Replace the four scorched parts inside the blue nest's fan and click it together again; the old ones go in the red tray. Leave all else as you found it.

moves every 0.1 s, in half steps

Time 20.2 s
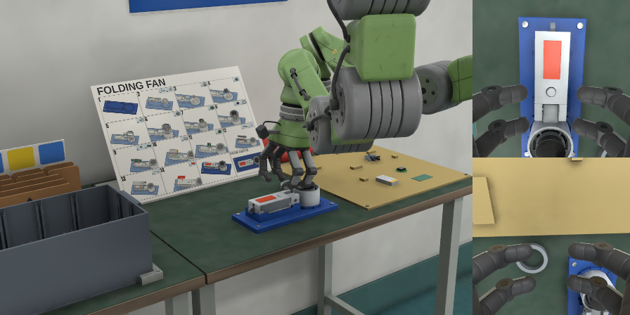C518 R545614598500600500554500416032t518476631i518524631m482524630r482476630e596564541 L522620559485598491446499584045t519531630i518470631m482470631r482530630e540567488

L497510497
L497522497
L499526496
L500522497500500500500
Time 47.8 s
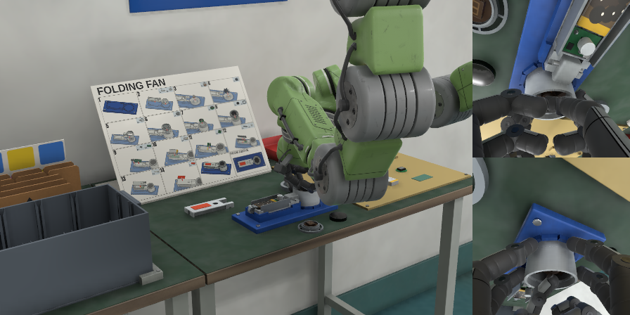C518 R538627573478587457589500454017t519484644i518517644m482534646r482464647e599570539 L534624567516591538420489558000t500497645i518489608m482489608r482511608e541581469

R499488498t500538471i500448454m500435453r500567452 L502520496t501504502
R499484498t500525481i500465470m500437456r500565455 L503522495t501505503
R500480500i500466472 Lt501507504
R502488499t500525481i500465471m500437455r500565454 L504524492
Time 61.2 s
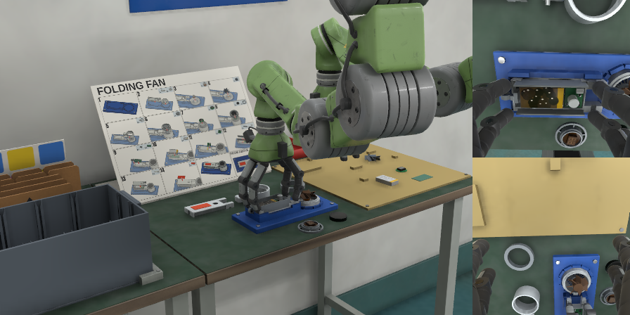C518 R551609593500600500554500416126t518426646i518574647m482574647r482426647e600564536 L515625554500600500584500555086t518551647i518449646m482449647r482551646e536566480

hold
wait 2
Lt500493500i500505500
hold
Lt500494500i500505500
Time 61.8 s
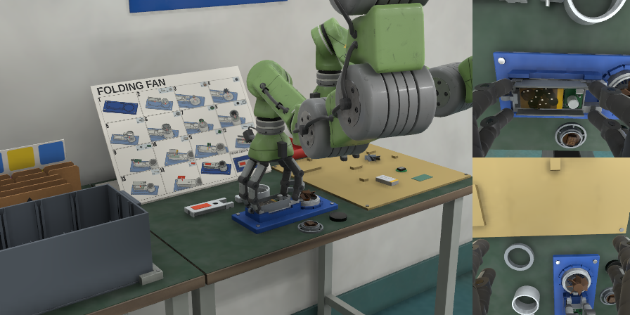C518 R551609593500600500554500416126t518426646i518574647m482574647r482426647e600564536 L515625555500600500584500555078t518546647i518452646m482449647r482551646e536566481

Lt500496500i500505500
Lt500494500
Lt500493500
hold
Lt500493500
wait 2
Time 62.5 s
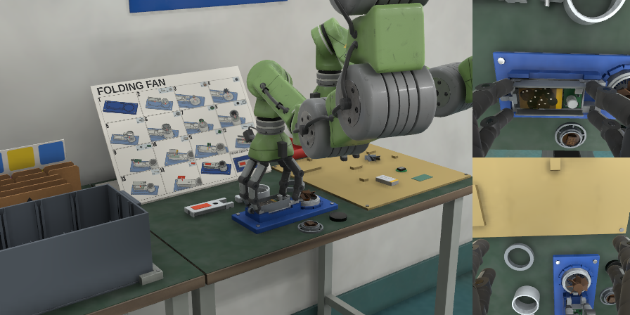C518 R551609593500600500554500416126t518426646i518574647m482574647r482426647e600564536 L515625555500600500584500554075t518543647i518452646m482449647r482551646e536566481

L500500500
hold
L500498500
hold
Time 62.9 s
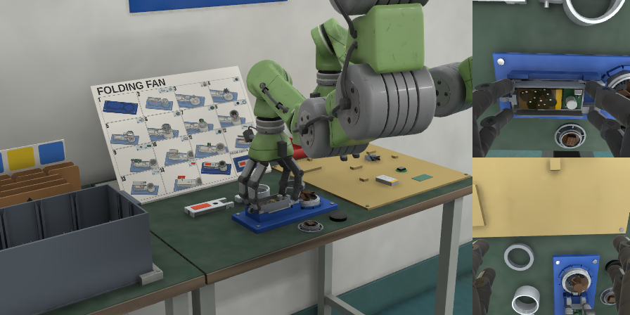C518 R551609593500600500554500416126t518426646i518574647m482574647r482426647e600564536 L515625555500600500584500554075t518543647i518452646m482449647r482550646e536566481

hold
hold
L500500497
L502500496
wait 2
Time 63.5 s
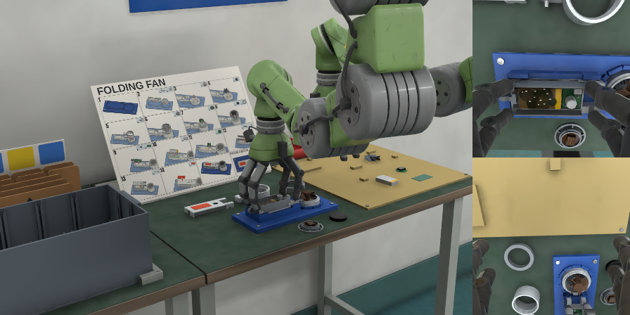C518 R551609593500600500554500416126t518426646i518574647m482574647r482426647e600564536 L515625555500600500584500555075t518543647i518451646m482449647r482551646e536566481

hold
hold
L500500500
hold
hold
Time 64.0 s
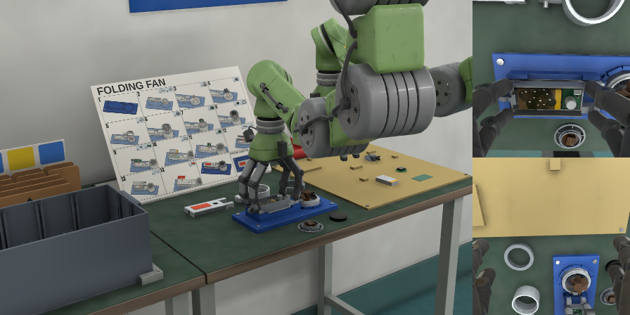C518 R551609593500600500554500416126t518426646i518574647m482574647r482426647e600564536 L515625555501600500584499555075t518542647i518451646m482449647r482551646e536566481

hold
Lt500500499m500505500r500495500
Lt500501499
Lt500502499m500505500
L499498498t500499499m500505500
Lt500496499m500505500
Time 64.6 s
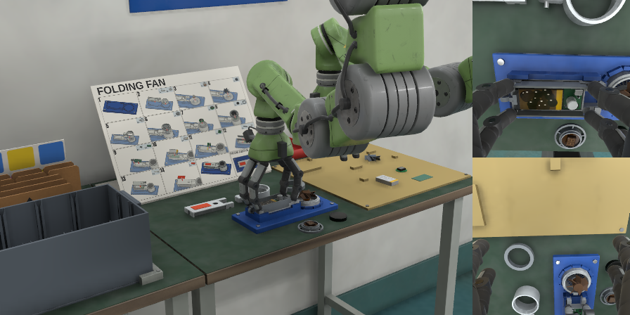C518 R551609593500600500554500416126t518426646i518574647m482574647r482426647e600564536 L515625555500600500584500555076t518546646i518453646m482453646r482547646e536566481

Lt500493500
hold
hold
Lt500498501r500499500
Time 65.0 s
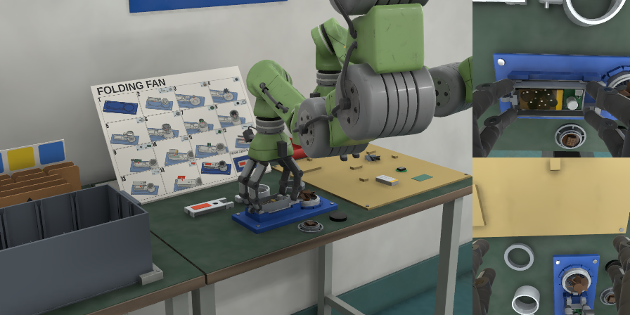C518 R551609593500600500554500416126t518426646i518574647m482574647r482426647e600564536 L515625555500600500584500554075t518544646i518452646m482454646r482547646e536566481

Lt500497501r500498500
Lt500496501
Lt500495500r500497500
Lt500493500m500505500r500495500
hold
Lt501494499
Lt501496499
Lm500504500r500497500
Lt500496499
Lt499495499
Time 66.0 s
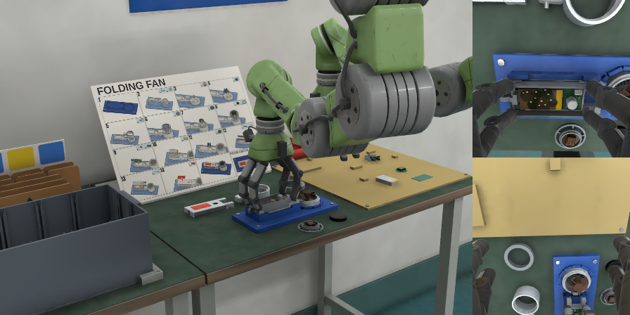C518 R551609593500600500554500416126t518426646i518574647m482574647r482426647e600564536 L515625555500600500584500554075t519544647i518452646m482454646r482546646e536566481

hold
hold
hold
L500498497
L502496496
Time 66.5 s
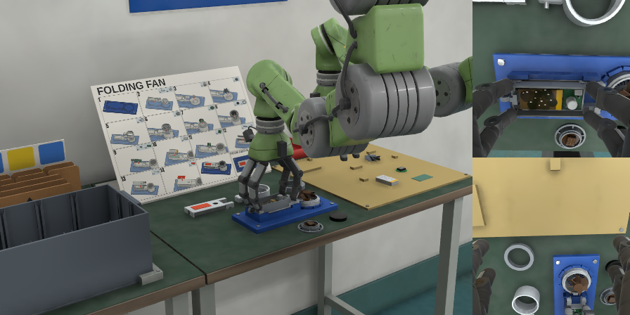C518 R551609593500600500554500416126t518426646i518574647m482574647r482426647e600564536 L515625555500600500584500554075t518544646i518452646m482453646r482546646e536566481

L502492496
L500490497
hold
hold
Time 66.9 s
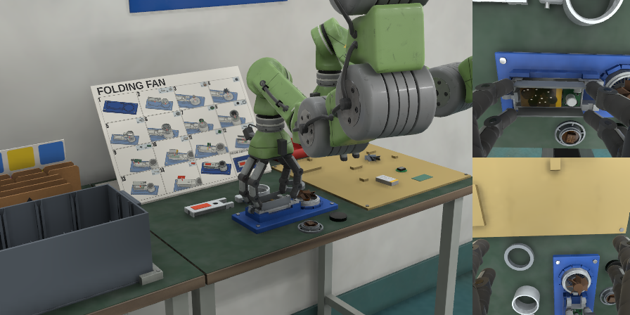C518 R551609593500600500554500416126t518426646i518574647m482574647r482426647e600564536 L515624555500600500584500555075t518543646i518452646m482454646r482546646e536565481

hold
Rt500506500i500494500m500495500r500506500 L502494499
Rt500512500i500489500m500489500r500511500 L502490499
Rt500512500i500489499m500489499r500511499 L500486497
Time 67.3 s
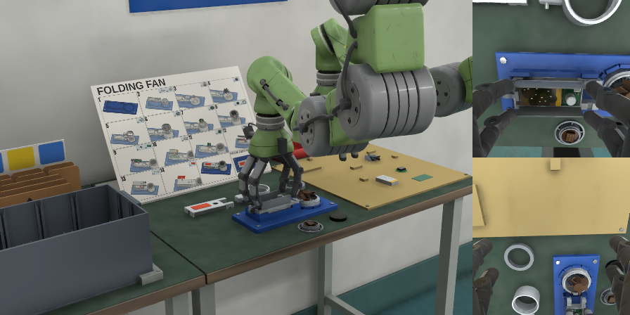C518 R551609593500600500554500416119t518432647i518568648m482568647r482432647e600564536 L515623555500600500584500554075t518543646i518452646m482453646r482546646e536565481

Rt500509500i500491499m500490499r500510499 L500480497
Rt500506500i500490499m500489499r500511499 L500468497
Rt500505500i500489500m500488500r500512500 L495454494
Rt500505500i500488500m500487500r500513500 L474450475
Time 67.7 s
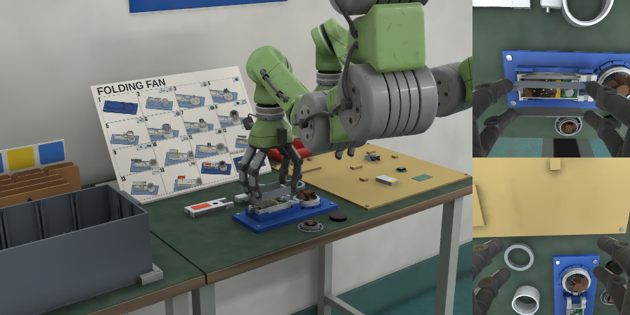C518 R551609593500600500554500416096t518443647i518555647m482554646r482446646e600564536 L515616555500600500584500555075t518543646i518452646m482454646r482546646e536563481

Rt500506499i500488498m500487496r500513496 L452452452
Rt500507500i500488494m500487492r500512492 L436462436
R498498494t500508500i500487488m500487486r500513486 L428472430
R486500483t500509498i500487486m500488488r500512488 L425476429
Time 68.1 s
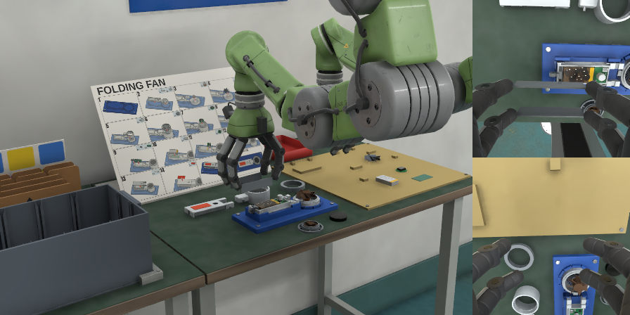C518 R551609593500600500554500416071t518451647i518539641m482537639r482463639e600564536 L502608543501600501584499555075t518543646i518452646m482454646r482546646e534559474

R470504467t500509494i500489490m500489492r500511492 L425478429
R451508447t500509491i500490495m500490497r500510497 L424478428
R434510427t500510487i500491498m500494499r500506499 L427478428
R423512413t500512490i500494500m500495500r500505500 L428478430
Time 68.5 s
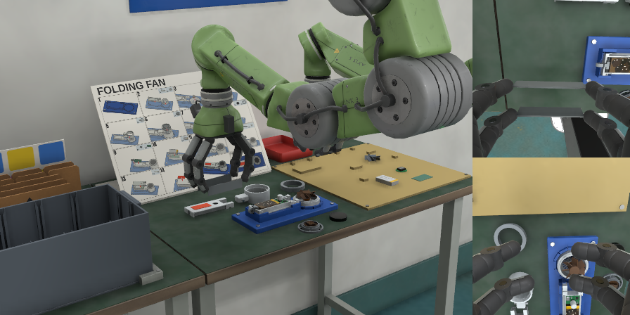C518 R541610583500600500554500416046t518464637i518525631m482525631r482475631e598566534 L487604529501600501584499555075t518543646i518452646m482454646r482546646e532557468

R417514410t500510494i500495500m500496500r500504500e486508493 L431478433e483498488
R416516409t500508498 L444482445
R417518410t500506499 L461488462
R423528421t500506500 L481492480
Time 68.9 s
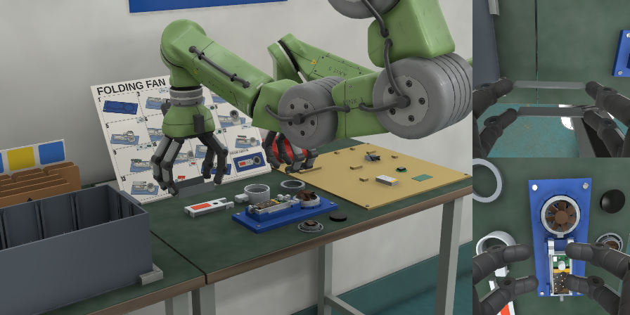C518 R524614564501600501554500416029t518475631i518521631m482521631r482479631e591567531 L475600517501600501584499555075t518543646i518452646m482454646r482546646e529556465

R435542432t500504499i500497499m500497499r500503499
R455544452t500508497i500489495m500489495r500511495
R473536471t500501499i500498499m500497499r500503499
R488520486t500499501i500503501m500503501r500497501
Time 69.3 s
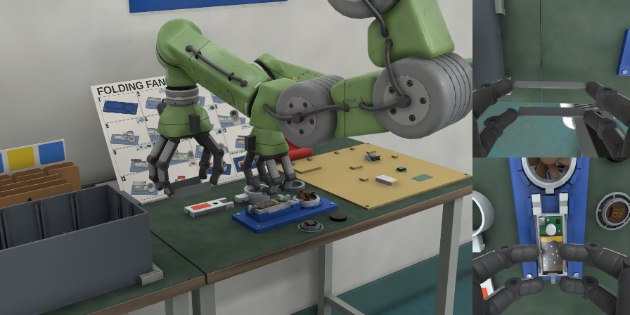C518 R513622554501600500554500416016t518482629i518514628m482514628r482486628e585570529 L474600516501600500584499554075t518543646i518452646m482454646r482546646e528555465

hold
hold
hold
hold
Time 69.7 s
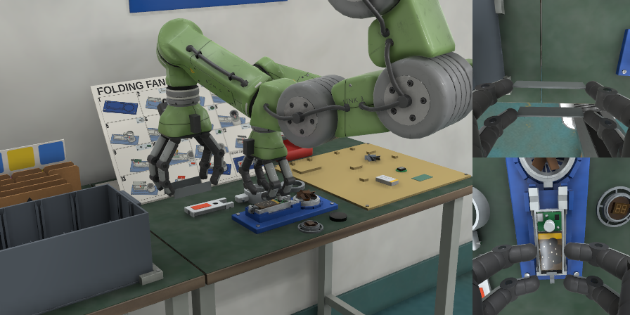C518 R512623553500600500554500416024t518479631i518520630m482520630r482480630e585571529 L474600517500600500584500555075t518543646i518452646m482454646r482546646e529555465

hold
R501500502
R503500503 L501500502
hold
R503498500 L503498500
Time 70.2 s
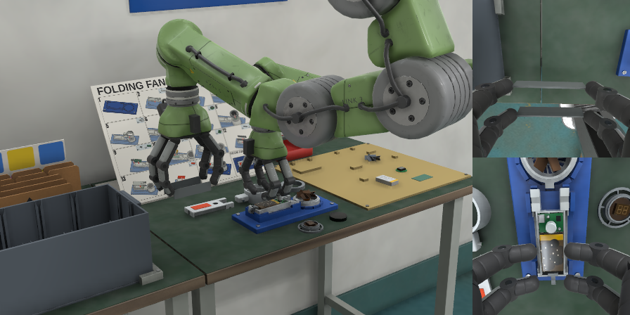C518 R512623554500600500554500416025t518479631i518520630m482520630r482480630e585571530 L474600517501600500584500555075t518543646i518452646m482454646r482546646e528555466

hold
hold
hold
R502512499
R503524497
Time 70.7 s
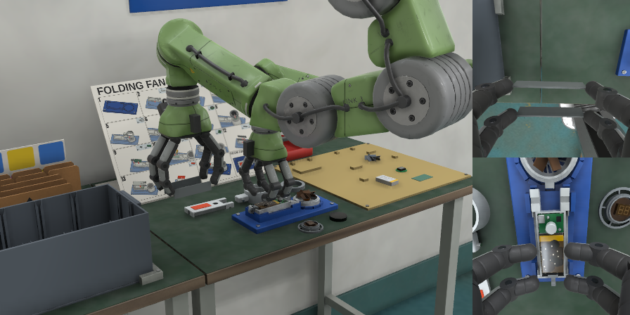C518 R512625553500600500554500416025t518479631i518520630m482520630r482480630e585571530 L474600517500600500584500555075t518543646i518452646m482454646r482546646e528555465

R504528499
R502526499
R502516499
hold
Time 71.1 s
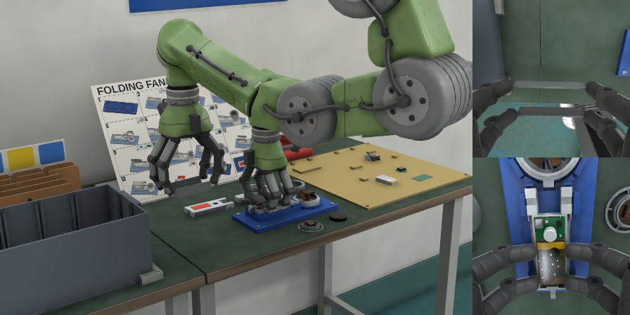C518 R512629553500600500554500416024t518480630i518520630m482520630r482480630e586573529 L474600517500600500584500555075t518543646i518452646m482454646r482546646e528555465

hold
R503500500
hold
R503498500
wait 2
Rt500504500i500498500m500498500r500503500
Rt500506500i500495500m500495500r500505500
hold
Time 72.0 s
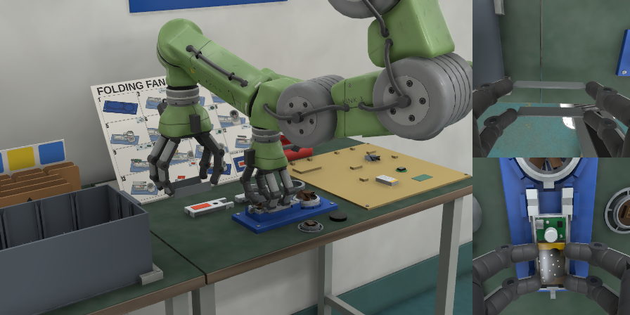C518 R513629553500600500554500416021t518482631i518519631m482519631r482482631e586573529 L474600517500600500584500555075t518543646i518452646m482454646r482546646e528555465

Rt500500499i500501500m500501500r500502500
Rt500502497i500495497m500495497r500504497
Rt500504497i500493496m500493496r500506496
hold
Ri500492497r500507497
Rt500505498m500492497r500508497
Ri500491496m500491496r500509496
Rt500506497i500490495m500490495r500510495
hold
R502504499t500507496i500488494m500488494r500512494
R502506499
